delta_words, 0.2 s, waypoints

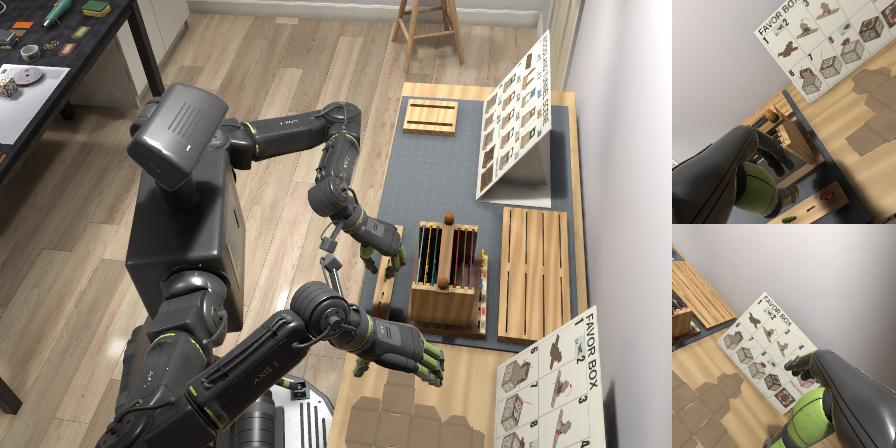R 28 949 552, 0 100 0, 100 0 7, 96, tips 15 -12 123, 21 106 124, 4 106 125, -13 107 122, -28 104 102. L 17 1148 905, 0 100 0, -98 0 20, 16, tips 15 -31 125, 24 -62 126, 6 -63 125, -10 -40 66, -21 -39 59. Base. Camera 1332, -5 74 67, 100 7 0

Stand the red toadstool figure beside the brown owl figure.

R right 1 tipaway 0t500500500 L left 7 down 51 near 1 tipaway 0 open 1t500500500i500500500m500500500r500500500l500500500 B500500500
